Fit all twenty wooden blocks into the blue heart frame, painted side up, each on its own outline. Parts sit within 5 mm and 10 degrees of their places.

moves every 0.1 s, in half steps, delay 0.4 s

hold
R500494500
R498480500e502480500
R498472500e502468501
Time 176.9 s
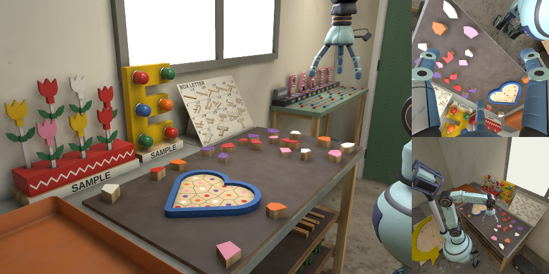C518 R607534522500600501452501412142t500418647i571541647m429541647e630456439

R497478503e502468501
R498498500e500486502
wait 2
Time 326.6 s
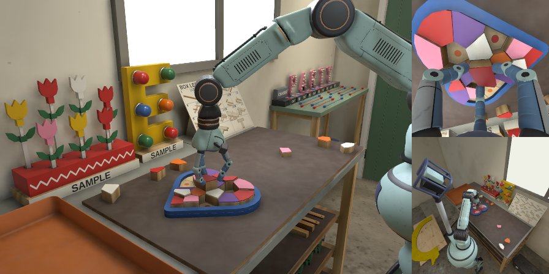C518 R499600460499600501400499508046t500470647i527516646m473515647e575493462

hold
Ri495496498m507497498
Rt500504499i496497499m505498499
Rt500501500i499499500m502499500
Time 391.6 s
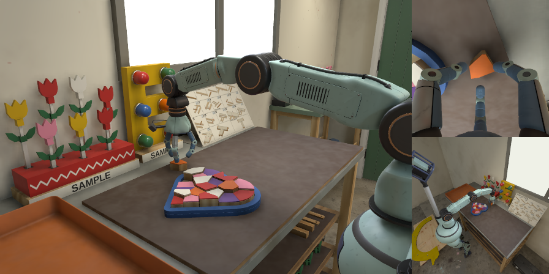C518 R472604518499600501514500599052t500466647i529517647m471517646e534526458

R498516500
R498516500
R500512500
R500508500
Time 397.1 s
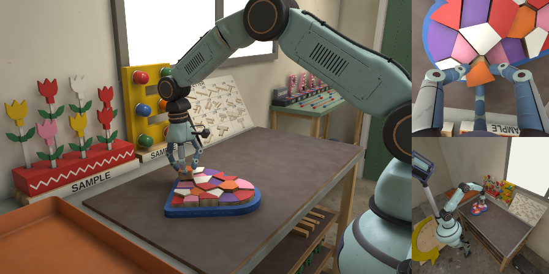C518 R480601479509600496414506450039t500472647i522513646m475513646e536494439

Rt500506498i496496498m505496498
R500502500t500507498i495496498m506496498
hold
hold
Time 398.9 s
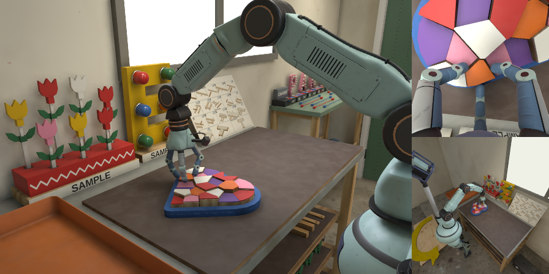C518 R480606479509600496414505450046t500467647i526515646m473515646e534496440

R502500500
R500494500i502500500
R500486500
R500482500i501500500
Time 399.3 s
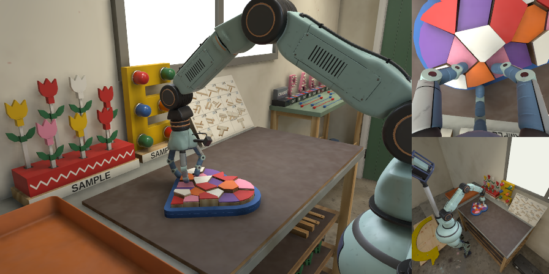C518 R482606479509600496414505450047t500467647i526515646m473515646e535495440

R500484500m500501500
R500490500m499501500
Rm499501501
Ri501501501
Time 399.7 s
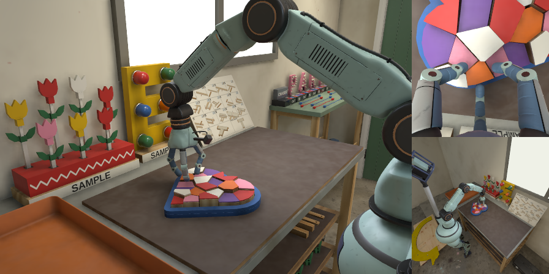C518 R482604479509600496414505450048t500467647i527515646m473515646e536494440

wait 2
R500478500500500502500t500488500i510506500m490506500
R502452500t500481500i516510500m483510500
R509416494503500503500
R519390485503500503500t500491500
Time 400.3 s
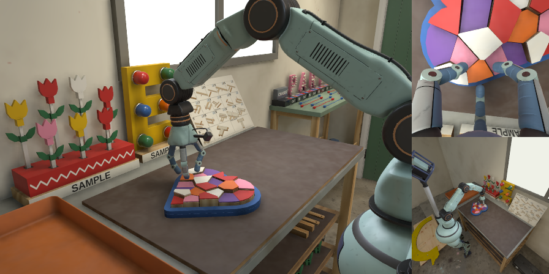C518 R482602479509600496414505450050t500467647i529516647m471516647e536493439

R537380473503500505500
R554388459501500506500
R575408443501500504500
R589434434503500503500
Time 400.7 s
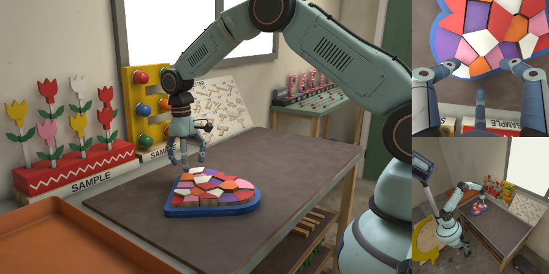C518 R483592478507600497414504450081t500451647i542524647m458524647e540487437

R589466434503500503500
R579488443500500502500
R558502460
R535506475500500500500
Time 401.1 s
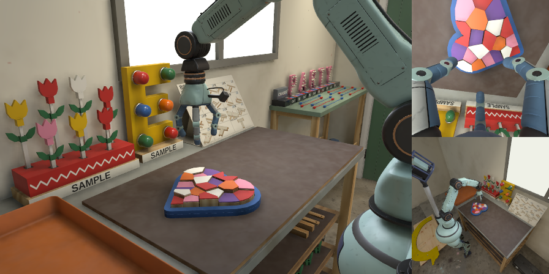C518 R494568470502600499414502450088t500448647i545526647m455526647e556468425

R514506489
hold
R500502500
hold
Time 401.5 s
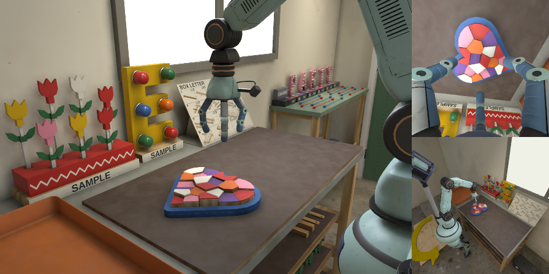C518 R510564458500600501414500450088t500448647i545526647m455526647e571457414

hold
hold
hold
hold
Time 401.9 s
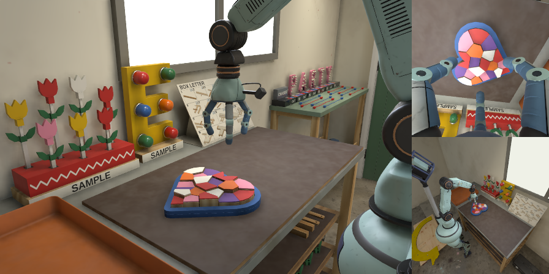C518 R512565456500600501414500450088t500448647i545526647m455526647e573457413

hold
hold
hold
hold
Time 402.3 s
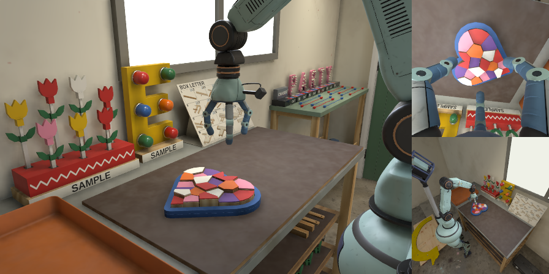C518 R512565456500600501414500450088t500448647i545526647m455526647e573457413

hold
hold
hold
hold
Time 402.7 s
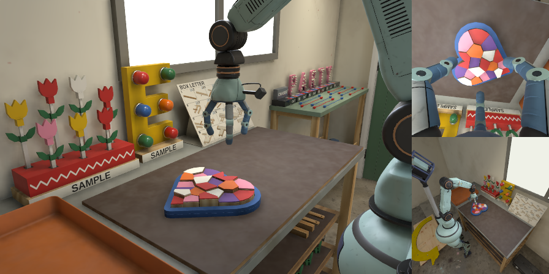C518 R512565456500600501414500450088t500448647i545526647m455526647e573457413

done
